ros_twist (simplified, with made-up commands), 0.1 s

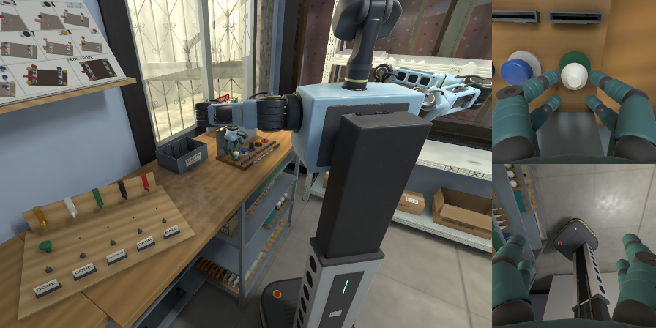R 347 -301 271, 0 0 -100, -68 -73 0, 112, tips 19 -66 131, 19 66 131, -19 66 131, -19 -66 131. L 537 305 64, 0 1 -100, -70 71 0, 33, tips 19 25 131, 19 -25 131, -19 -25 131, -19 25 131. Base. Camera -593 416 676, 84 -13 -52, -16 -99 0

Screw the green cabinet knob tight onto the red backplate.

right_twist: {linear: {x: 0.000, y: 0.000, z: 0.000}, angular: {x: 0.00, y: 0.00, z: 0.00}}
right_gripper: {position: 0.112}
right_thumb: {thumb_x: 0.000, thumb_y: 0.000, thumb_z: 0.000}
right_index: {index_x: 0.000, index_y: 0.000, index_z: 0.000}
right_middle: {middle_x: 0.000, middle_y: 0.000, middle_z: 0.000}
right_ring: {ring_x: 0.000, ring_y: 0.000, ring_z: 0.000}
left_twist: {linear: {x: 0.000, y: 0.000, z: 0.000}, angular: {x: 0.00, y: 0.00, z: 0.00}}
left_gripper: {position: 0.031}
left_thumb: {thumb_x: 0.000, thumb_y: -0.028, thumb_z: 0.001}
left_index: {index_x: 0.000, index_y: 0.024, index_z: 0.000}
left_middle: {middle_x: 0.000, middle_y: 0.015, middle_z: -0.001}
left_ring: {ring_x: 0.000, ring_y: -0.027, ring_z: 0.000}
cmd_vel: {linear: {x: 0.000, y: 0.000}, angular: {z: 0.00}}
